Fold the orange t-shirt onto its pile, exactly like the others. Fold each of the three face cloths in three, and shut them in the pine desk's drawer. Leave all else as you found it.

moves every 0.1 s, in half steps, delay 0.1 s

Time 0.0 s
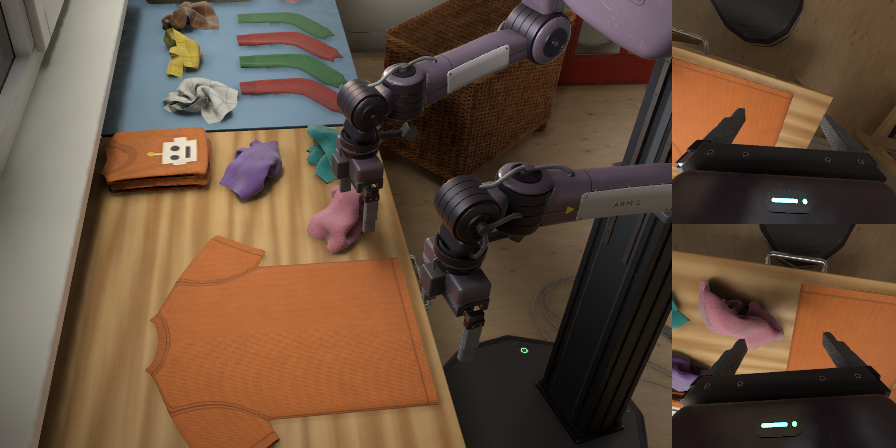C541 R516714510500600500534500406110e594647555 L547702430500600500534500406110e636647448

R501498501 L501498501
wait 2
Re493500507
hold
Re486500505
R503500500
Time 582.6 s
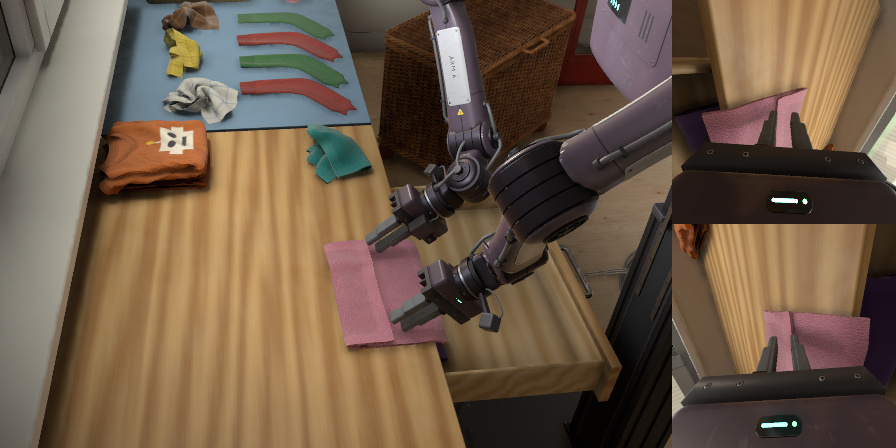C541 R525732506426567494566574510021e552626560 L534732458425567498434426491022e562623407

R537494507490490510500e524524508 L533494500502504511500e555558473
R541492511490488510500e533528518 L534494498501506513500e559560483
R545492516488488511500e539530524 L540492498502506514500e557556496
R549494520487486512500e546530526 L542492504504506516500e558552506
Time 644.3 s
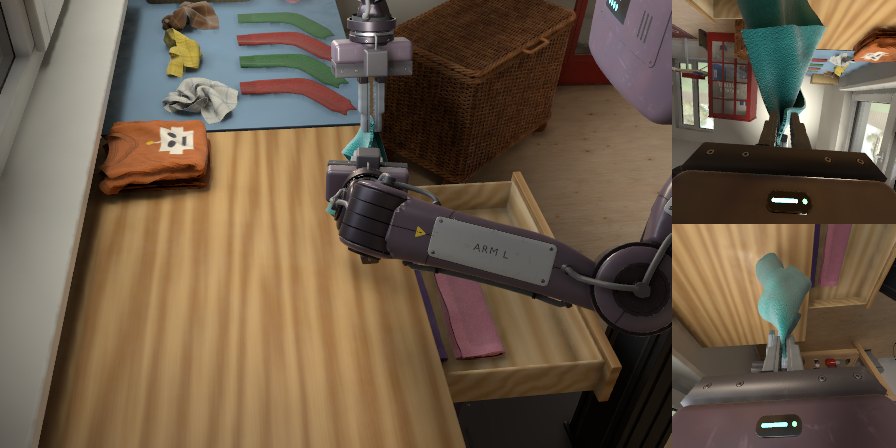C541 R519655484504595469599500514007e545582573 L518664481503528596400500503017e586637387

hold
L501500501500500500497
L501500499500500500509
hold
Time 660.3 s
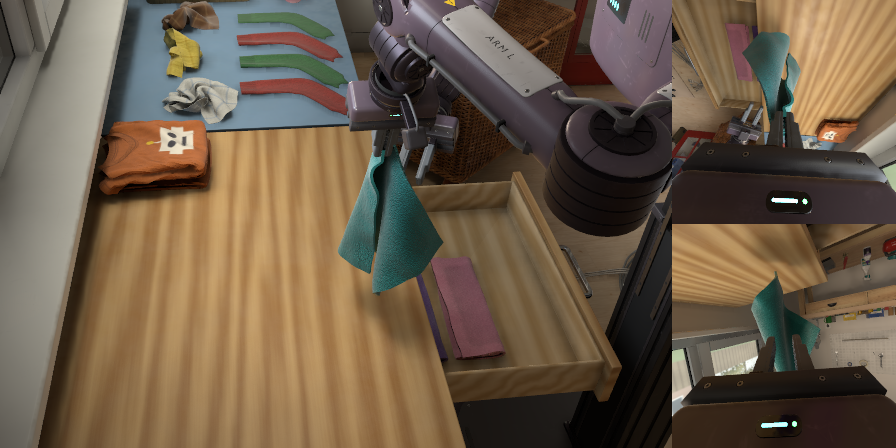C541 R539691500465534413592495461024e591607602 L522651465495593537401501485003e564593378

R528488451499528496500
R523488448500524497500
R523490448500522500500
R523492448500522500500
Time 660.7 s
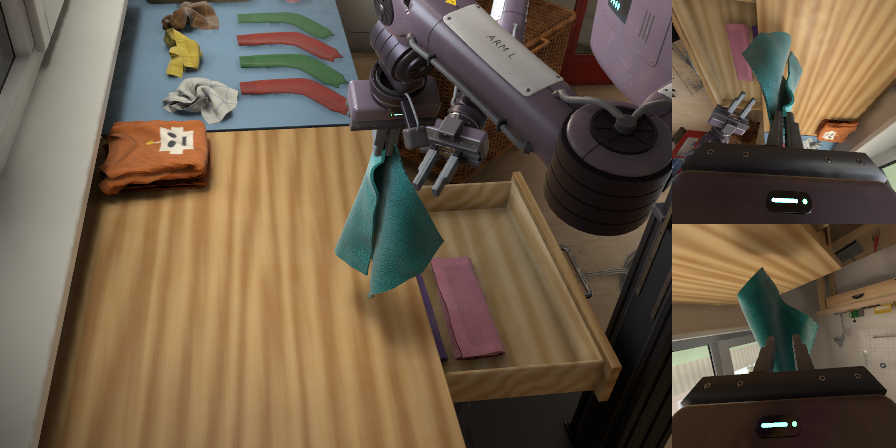C541 R544689491451534420584492446024e592612601 L522651465495593537401500485003e564593378

R521492447500522497500
R521492447500522497500
R520494445499522499500
R519494444499522499500
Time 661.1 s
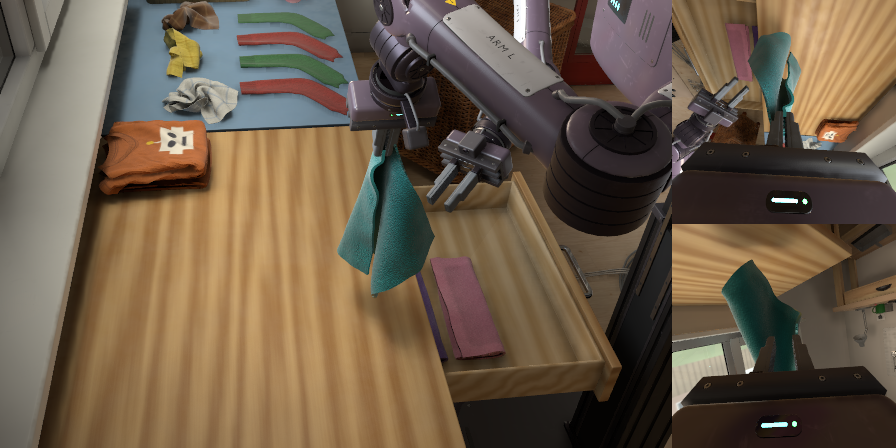C541 R548687480439535429573491433024e595623595 L522651465495593537401500485003e564593378

R513494444499522499500
R512496448501520499500
R508498468501512499500
hold
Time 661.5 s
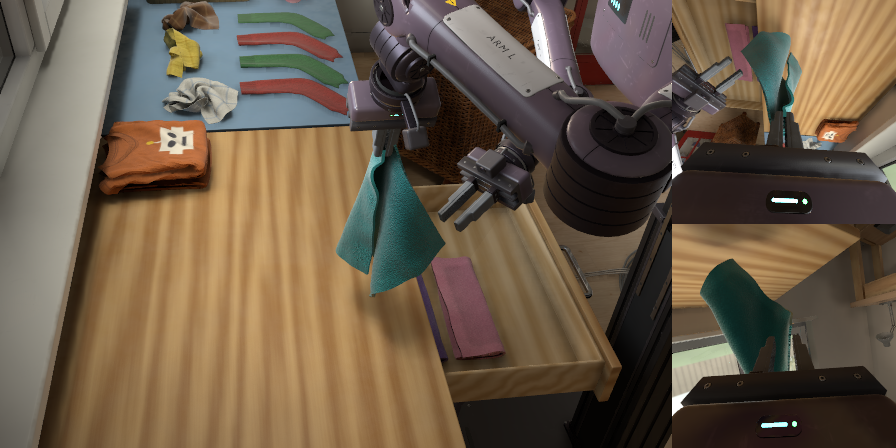C541 R551686468429536439562490422024e600638583 L522651465495593537401500485003e564593378

hold
R501500501
hold
hold
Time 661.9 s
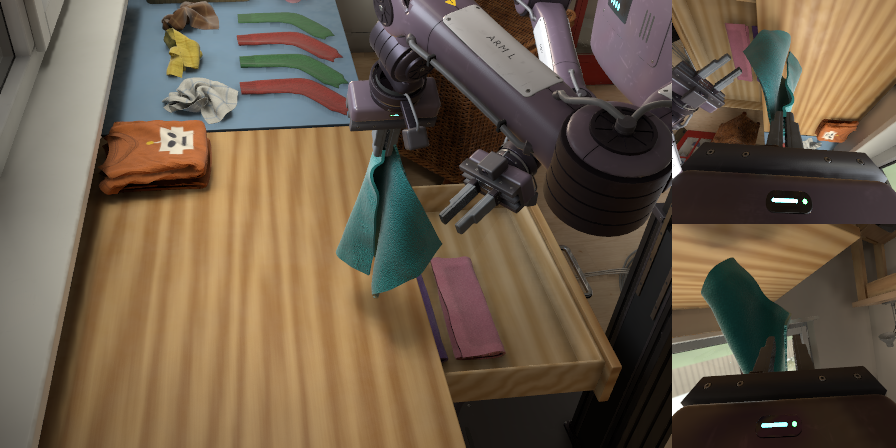C541 R551686468429536439562490422024e601640581 L522651465495593537401500485003e564593378

hold
hold
hold
hold
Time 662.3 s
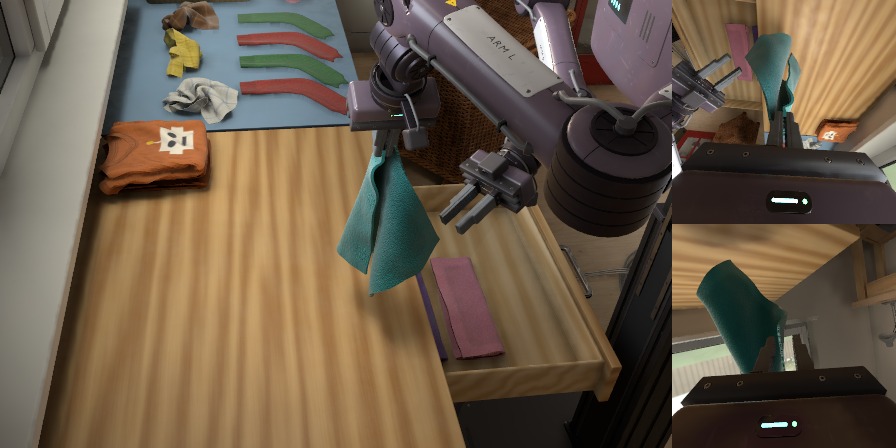C541 R551686468429536439562490422024e601640581 L522651465495593537401500485003e564593378

hold
hold
hold
hold
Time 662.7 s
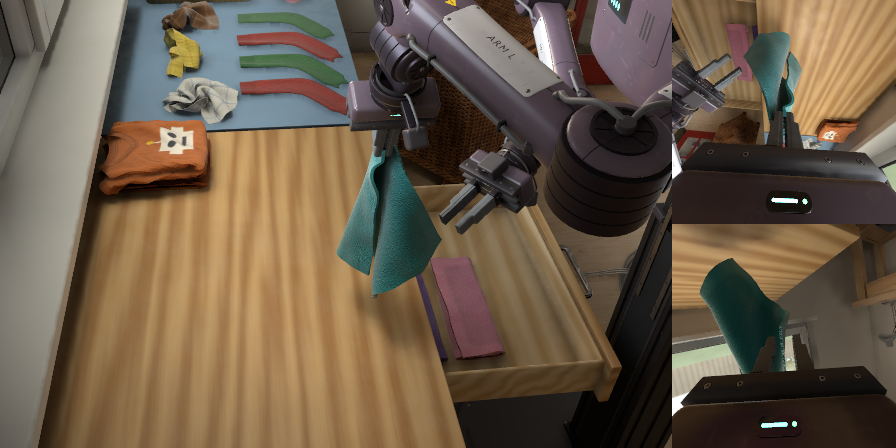C541 R551686468429536439562490422024e601640581 L522651465495593537401500485003e564593378

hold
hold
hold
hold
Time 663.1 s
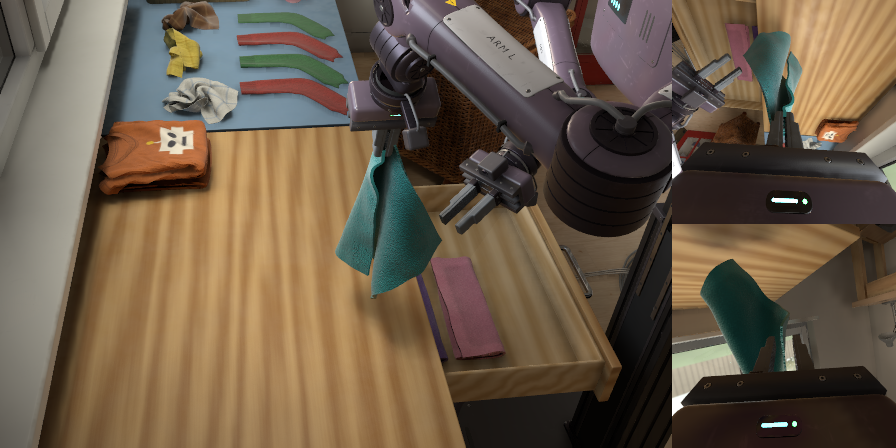C541 R551686468429536439562490422024e601640581 L522651465495593537401500485003e564593378

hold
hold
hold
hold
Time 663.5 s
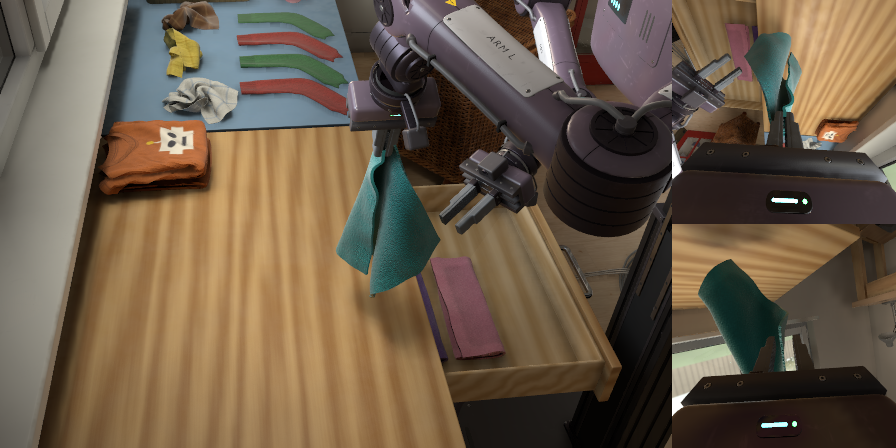C541 R551686468429536439562490422024e601640581 L522651465495593537401500485003e564593378

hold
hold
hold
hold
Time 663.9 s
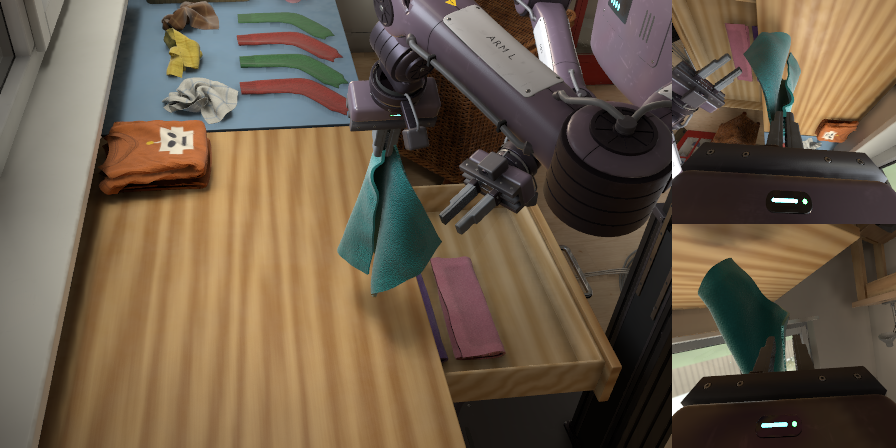C541 R551686468429536439562490422024e601640581 L522651465495593537401500485003e564593378

R495502491
R485506484
R482508481
R485508481499502501500
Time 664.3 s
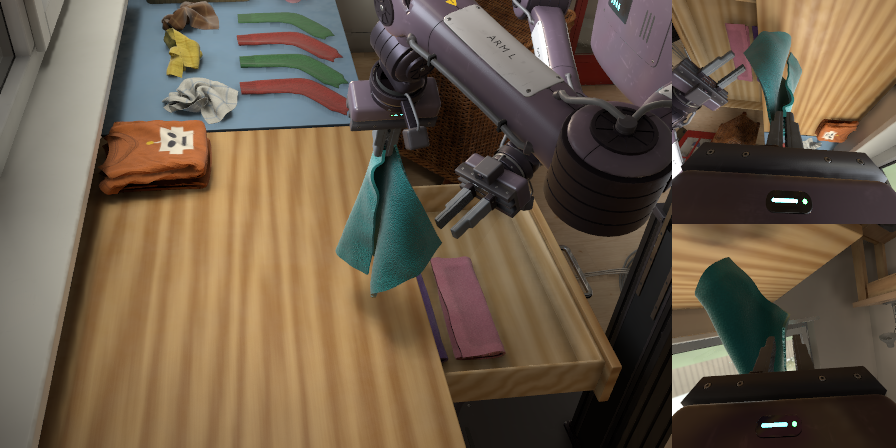C541 R548687466429536439562490422024e600641580 L522651465495593537401500485003e564593378

R484508483
R484508483
R484508483e482510484
R486508483
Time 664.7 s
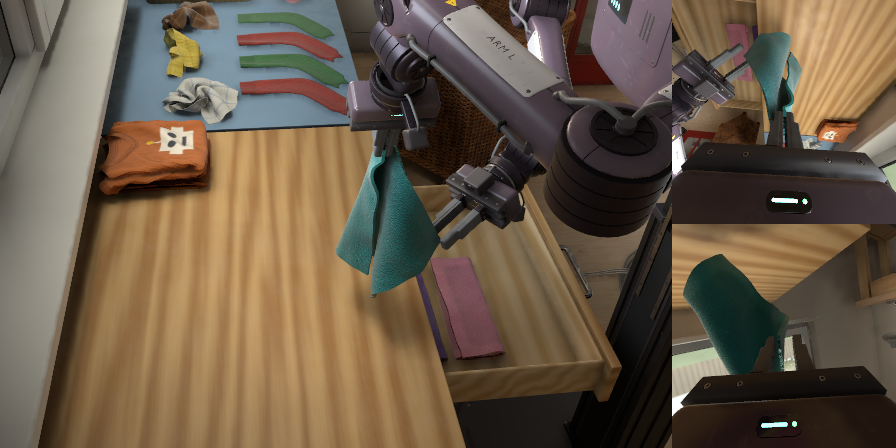C541 R544690462428535440561490421024e599644576 L522651465495593537401500485003e564593378

R490504490
hold
hold
hold
